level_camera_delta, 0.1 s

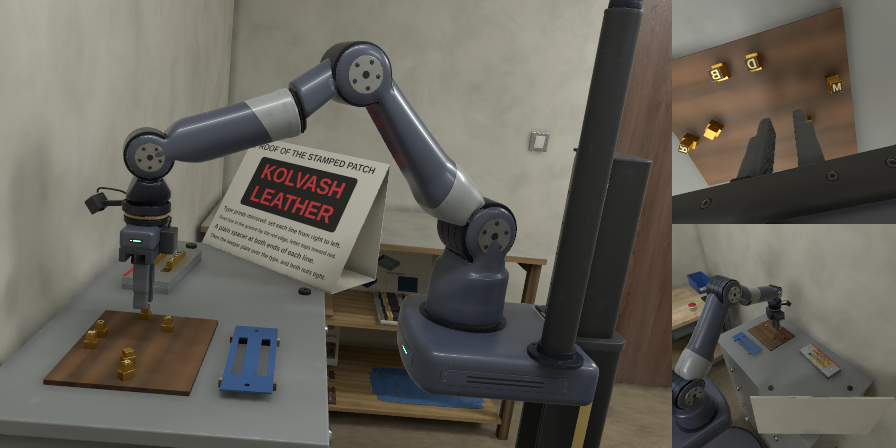R -259 359 873, 0 100 0, -6 0 100, 21. Base. Camera 1379, 3 23 97, 99 -11 0

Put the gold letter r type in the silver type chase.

R507501438499537500500 B500500500
